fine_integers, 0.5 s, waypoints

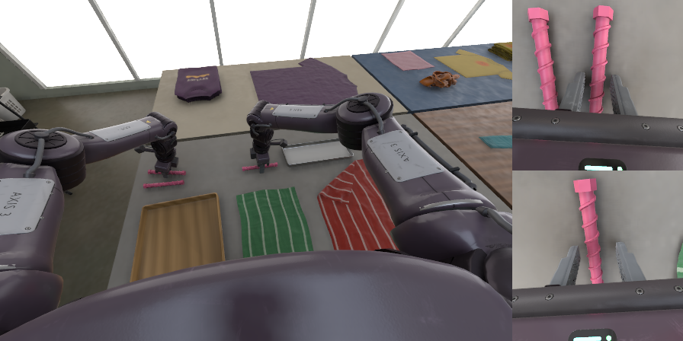R 569 -93 824, 0 0 -100, -100 -2 0, 46. L 601 329 815, 6 35 -94, 98 -18 -1, 32. Base. Head -8 56. Camera 128 -9 1460, 55 -8 -83, -14 -99 0
56886,-9279,82428,22366,-21992,-16,4561,60080,32870,81488,-22134,-18441,-3936,3217,0,0,0,-1388,9787

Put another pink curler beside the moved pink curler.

56971,-9411,81598,22363,-21993,-15,4561,60033,32961,81776,-22153,-18443,-3945,3229,-1,-2,-2,-1393,9791
